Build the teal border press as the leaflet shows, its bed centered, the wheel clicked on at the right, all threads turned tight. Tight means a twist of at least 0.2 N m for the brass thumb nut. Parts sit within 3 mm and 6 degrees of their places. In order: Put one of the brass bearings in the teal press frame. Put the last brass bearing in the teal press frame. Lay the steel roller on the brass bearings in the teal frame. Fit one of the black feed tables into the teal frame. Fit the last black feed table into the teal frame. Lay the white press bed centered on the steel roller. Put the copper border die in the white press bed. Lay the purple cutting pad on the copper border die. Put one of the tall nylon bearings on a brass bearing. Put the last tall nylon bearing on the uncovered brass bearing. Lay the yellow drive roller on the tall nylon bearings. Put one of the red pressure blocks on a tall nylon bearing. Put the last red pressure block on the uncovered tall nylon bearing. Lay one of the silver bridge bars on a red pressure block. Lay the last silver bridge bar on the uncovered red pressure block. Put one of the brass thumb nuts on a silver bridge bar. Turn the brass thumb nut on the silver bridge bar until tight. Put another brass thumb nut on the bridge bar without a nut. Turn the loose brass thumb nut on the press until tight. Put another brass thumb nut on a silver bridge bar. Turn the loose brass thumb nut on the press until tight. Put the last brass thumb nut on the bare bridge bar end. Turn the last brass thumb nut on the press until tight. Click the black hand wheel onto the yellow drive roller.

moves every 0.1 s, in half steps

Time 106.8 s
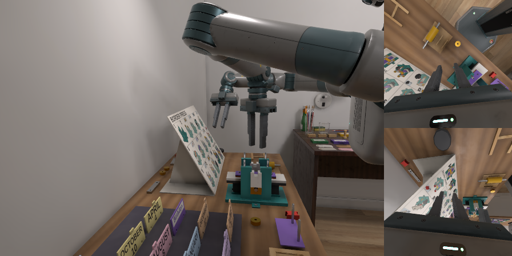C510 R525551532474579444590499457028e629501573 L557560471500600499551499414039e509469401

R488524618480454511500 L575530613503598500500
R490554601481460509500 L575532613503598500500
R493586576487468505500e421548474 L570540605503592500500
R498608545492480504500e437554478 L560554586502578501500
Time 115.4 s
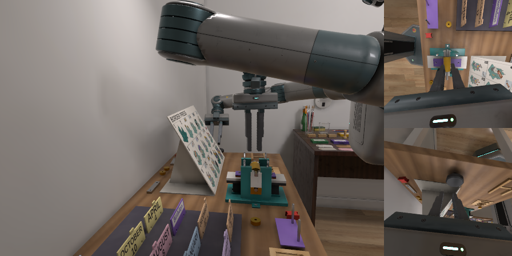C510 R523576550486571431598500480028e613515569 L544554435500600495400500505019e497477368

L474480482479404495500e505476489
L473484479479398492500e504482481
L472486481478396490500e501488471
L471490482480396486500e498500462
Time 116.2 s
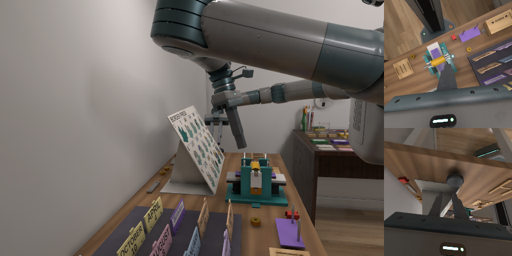C510 R523576550486571431598500480028e613515569 L534550430529595487459500409000e497475355

L444528490494398477500
L438536491498398474500e501550398
L431542491503398475500e507550393
L425546492507398476500e513552387
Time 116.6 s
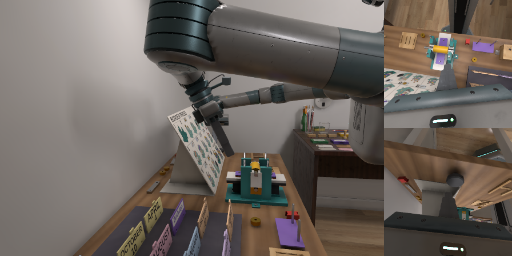C510 R523576550486570430598500480000e612515568 L525555429543590504509500400000e497483339

L421548494510398478500
L417550496513398478500
L420554503517400480500
L425556509520400482500e531550407
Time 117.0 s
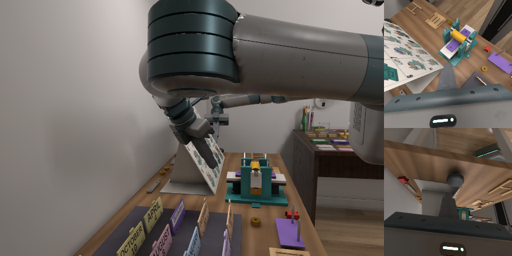C510 R523576550486571430598500480000e612515568 L511564428542582538567500426000e500492321

L439558518522406486500
R503496500 L448556525522414489500
R503496500 L464546526520432492500
L477534523516450494500
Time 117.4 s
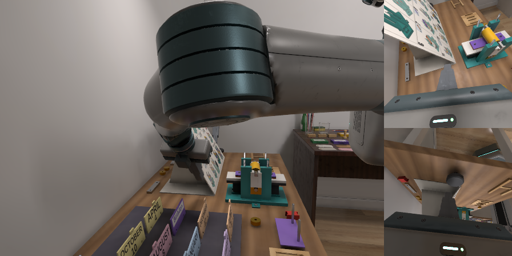C510 R523576550486571430598500480000e613515569 L501574432522574563594500467000e504498310

L488520514511470498500
hold
hold
hold
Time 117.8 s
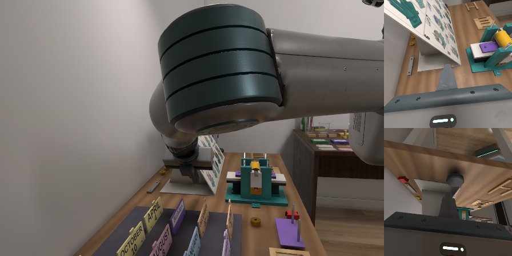C510 R523576550486571430598500480000e612515568 L499577434514571569598500480000e505499308

L503498500
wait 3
R503498500 L502498501
hold
hold
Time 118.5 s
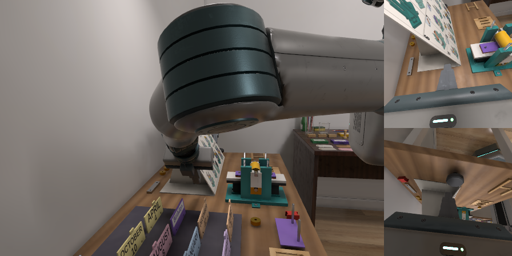C510 R523576550486571430598500480000e612515568 L499577434514571569598500480000e505499309

L503498500
hold
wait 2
R499508487 L506510509
R497520473 L508520520
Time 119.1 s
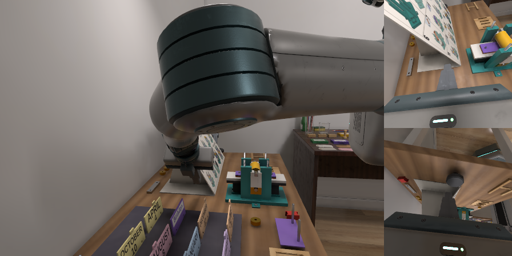C510 R523576550486571431598500480000e613516569 L500577435514571569598500480000e505499309

R495532462 L513532531501500498500
R494538457 L514538536e478512548
R494538457 L516538536501498498500e478506548
R497536459 L517532531e482506543
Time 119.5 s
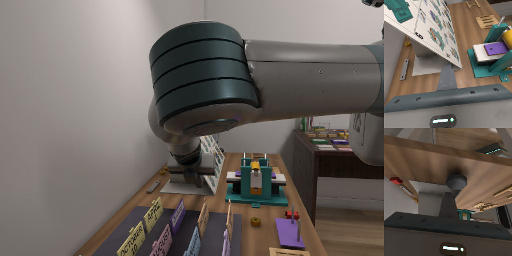C510 R522583543486571430598500480000e613518568 L502583441515570570598499480000e502501316

R506524467501500498500 L518520520e487500532
R515514479 L520512509e493502517
R518502488 L520502499e497496508
R520500492 L519498497
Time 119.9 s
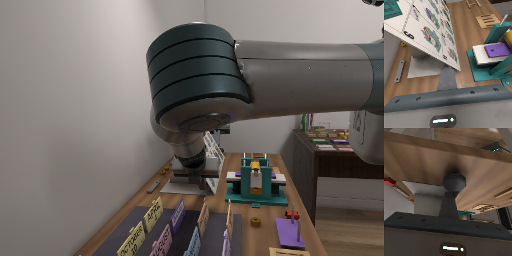C510 R524585540487571431598499480000e614519568 L504586442514570570598499481000e500500319

hold
L508498499
R504498498
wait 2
R507498497 L507498497
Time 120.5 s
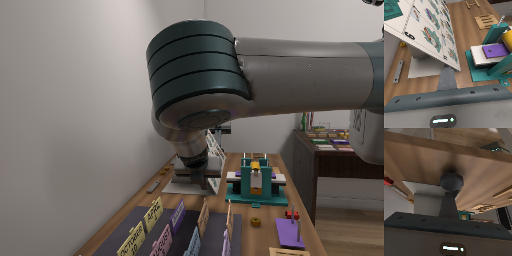C510 R525585539487571431598499480000e616519569 L505586442514570570598499481000e500499319

R512498496500502500500 L510498497500502500500
R521498495 L515498496
R527496492500504500500 L519498497500504500500
R532496493 L522498496
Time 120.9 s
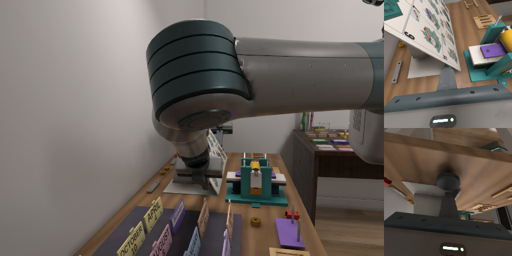C510 R527586539486571431598499479000e619519570 L507586442515570569598499480000e500499319

R535496492500504500500 L522498496500504500500
R532498493 L522498496
R531498495 L519498497500502500500
R525498493499502502500 L517498497500502500500
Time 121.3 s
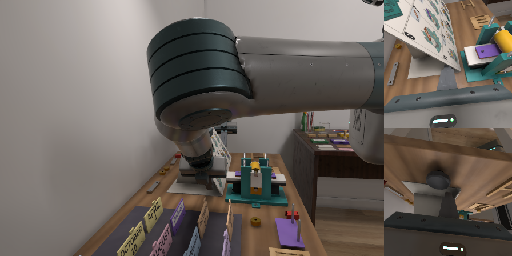C510 R532586538485571431597499477000e625518571 L510586442516570569598499478000e500499319

R521498495 L514498498500502500500
hold
hold
hold
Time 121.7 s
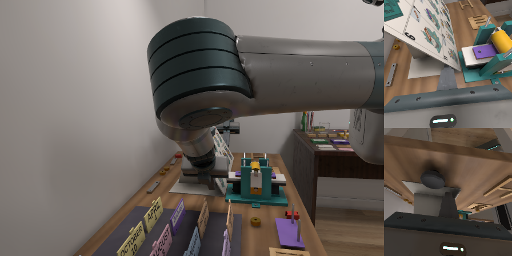C510 R535586538484571431597500477000e628518572 L512586441517570569597499477000e500499319

hold
R488490506 L484492499
R471480514 L464482499
R445466520 L435466506
R423460522503504500500 L411458516
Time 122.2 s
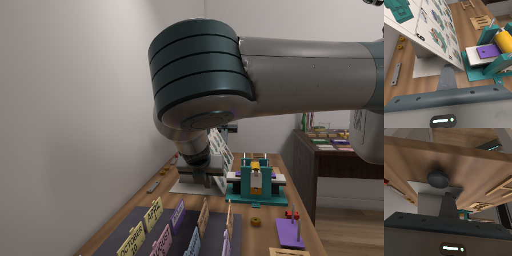C510 R531583540484570431597499477000e624518571 L507583442517571569597499477000e501500318

R400460525506518499500e421482481 L390456528497496500500
R383468528510534497537 L379464540494488501540e483492549
R371480531512558496500 L372482550489478502540e476476576
R364492534515576493500 L372498557485470504540
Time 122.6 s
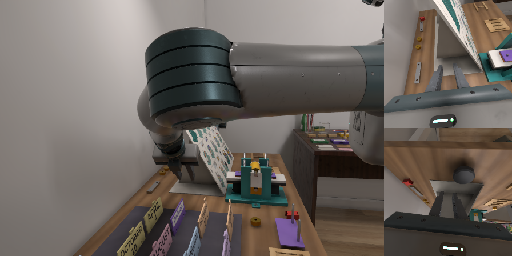C510 R516579544477573435594499466027e613515569 L490578446515572568598499480034e499499324

R363500536516588491500 L378512559482466505520
R365504535517592490500 L389518554482466505500
R382508529515590489500 L409518543485470504500
R403510520512582489500 L432514531488476504500
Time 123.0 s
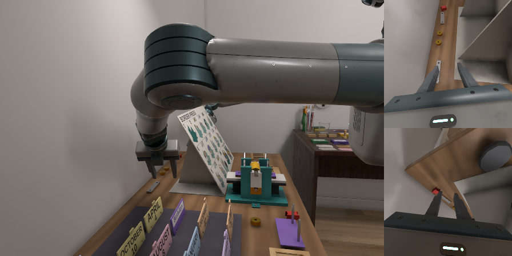C510 R493579550457580458568499427037e606510566 L471580456502578562600499498060e495495340

R433510509509566491500e449462479 L460506519
R457508502506548495500 L483502507496492502500
R480504498504528498500
R492502497
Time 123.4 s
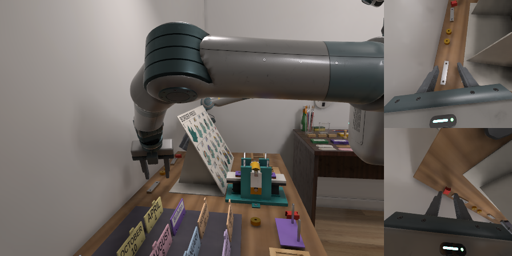C510 R482581551449584480537500407037e600505564 L464582459497581559600500506060e494493346

R498498499500506500500 L501498498
hold
R501498498
hold
hold
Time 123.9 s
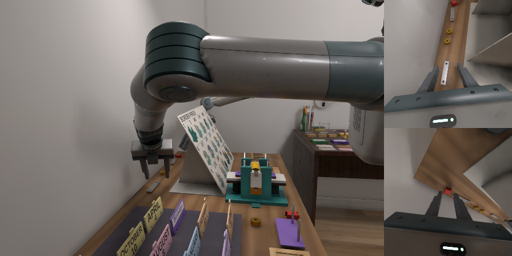C510 R481581552449584481534500406037e599504564 L464582459496581558600500506060e494493346

hold
L502498497
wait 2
R498508496
R492520494
R487532491
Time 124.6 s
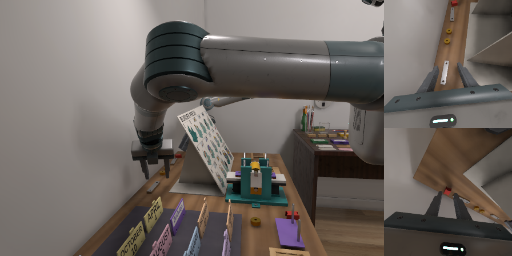C510 R481583551449584481534499406037e598505563 L464582459496581558600500506060e494493346

R484536491
R484534491
R487528494
R492516494
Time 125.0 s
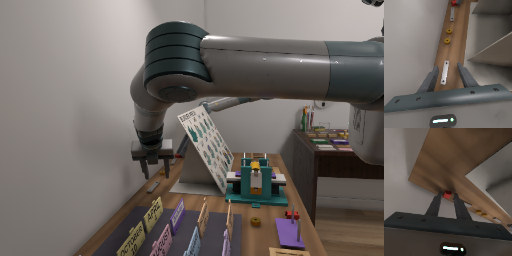C510 R478589550449584481534499406037e595509561 L464582459496581558600500506060e494493346

hold
hold
hold
R503498500502500501463
hold
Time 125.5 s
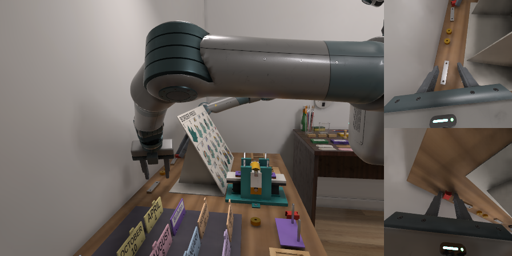C510 R477590550449584481534500406037e594510561 L464582459496581558600500506060e494493346

hold
R501498498500500500500
hold
hold
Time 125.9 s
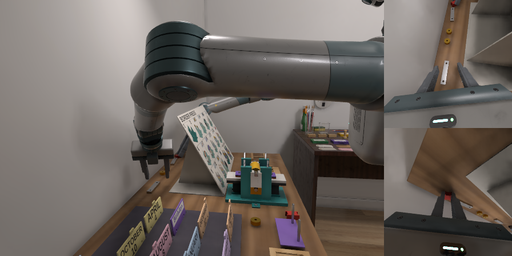C510 R477590550449584481534500406020e594510561 L464582459496581558600500506060e494493346

hold
R506478499500498500500
R513458499500490500500
R539440503500470500500
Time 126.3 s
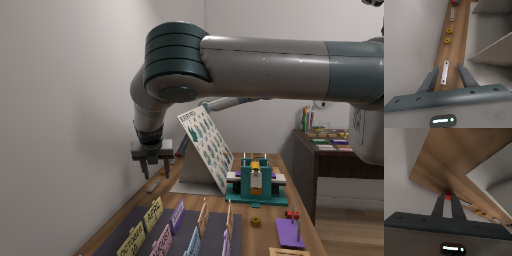C510 R478587550450584480537500407020e595509561 L464582459496581558600500506060e494493346

R573438507500444500500
R607444514500418500500
R631450519500400500500
R647456520498390499500
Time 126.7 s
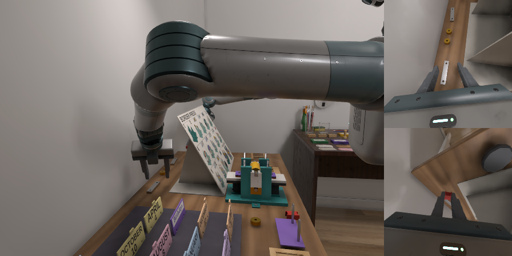C510 R495578553463584461573501432020e603508565 L464582459496581559600500506060e494493346

R654456520498384499500
R658454515498384499500
R657452505498386499500
R656448487498392499500
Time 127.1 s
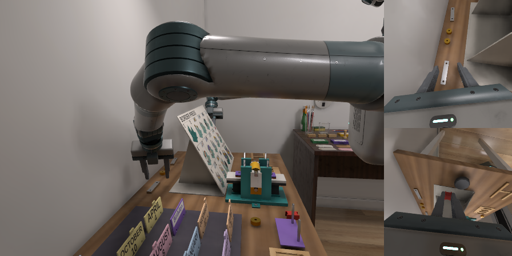C510 R520571556493584447599501489020e606508567 L464582459496581558600500506060e494493346

R651446469498400499500
R642446448500412497500
R626446427500424497500e539472515
R610446409500434497500
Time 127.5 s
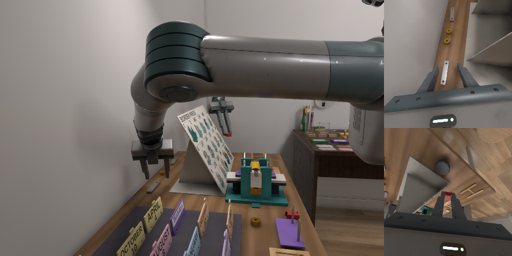C510 R542563547519584450593501536020e613504569 L464582459496581558600500506060e494493346

R595450393500442497500
R578458379500448497500
R560466369500452497500
R539476361498456499500e460490487
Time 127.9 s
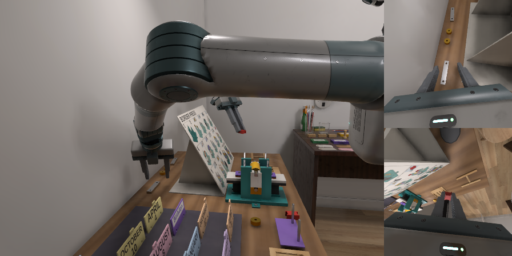C510 R554556529533584458579500562020e616501571 L464582459496581558600500506060e494493346

R519484357498460499500e433492477
R503490353498464499500e417492469
R493496353498466499500
R488498353500468500500
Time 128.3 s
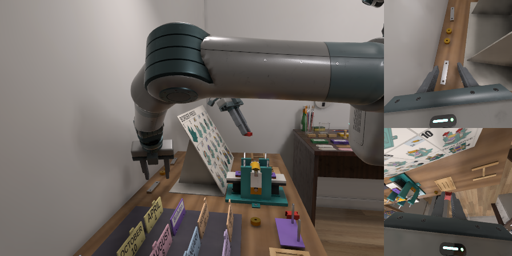C510 R554555505542584465564500577019e605499566 L464582459496581558600500506060e494493346

R484498355500470500500
R484498355500470500500e383498433
R484500355497470500500e385502427
R483498356497470500500e383498416
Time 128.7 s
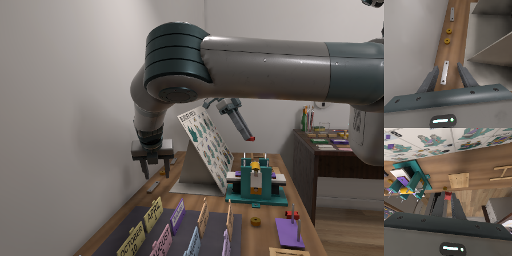C510 R551555482547584473549500587019e587499556 L464582459496581559600500506060e494493346

R485500358497470500500e386500408
R485500358499470502500
R485500360499470502500
R486502373499472502500
